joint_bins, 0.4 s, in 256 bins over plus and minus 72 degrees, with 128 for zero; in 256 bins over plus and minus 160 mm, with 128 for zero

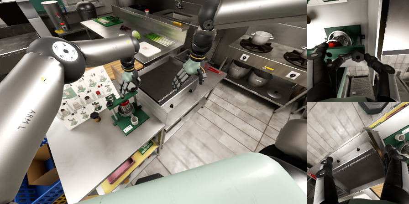R joints -41 138 42 108 -69 29 56, 515 -302 332, 0 0 -100, 0 100 0, 126, tips 0 -75 145, 23 74 147, 0 74 147, -23 74 147. L joints 106 -14 -136 46 -61 45 -96, 663 -15 224, 0 1 -100, 33 -94 -1, 27, tips 0 24 145, 23 -78 145, 0 -21 146, -23 -78 145. Torso joints 856. Base. Camera 132 -21 727, 61 -15 -78, -24 -97 0

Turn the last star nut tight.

128 128 128 128 128 128 128 255 128 128 128 128 128 128 128 128 128 128 128 128 131 127 120 132 139 133 52 25 128 129 129 128 128 128 128 126 129 128 128 128 127 128 128 128
